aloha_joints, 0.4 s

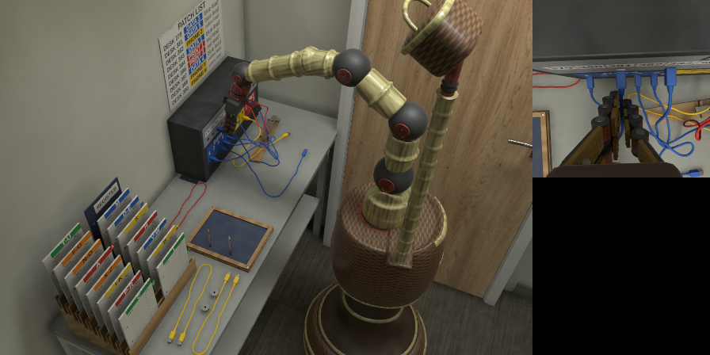R joints 19 -2 51 69 3 48 -9, 642 -203 1005, 24 -5 -97, -21 -98 0, 3. Torso joints 163. Camera 166 1292 2308, 15 -69 -71, -98 -22 0
[0.336, -0.032, 0.884, 1.208, 0.046, 0.830, -0.151, 0.03, 0.163]

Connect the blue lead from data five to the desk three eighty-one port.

[0.333, 0.006, 0.867, 1.173, 0.041, 0.842, -0.140, 0.00, 0.163]
